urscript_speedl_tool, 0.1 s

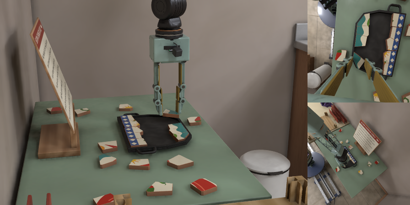R 47 477 1455, 0 100 0, -98 0 -18, 50. Base. Camera 539, 0 30 95, 100 1 0

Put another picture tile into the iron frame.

speedl(in_tool([0.000, 0.000, 0.020, 0.00, 0.00, 0.00]), a=5)
rq_move(188)
set_base([0.000, 0.000, 0.00])
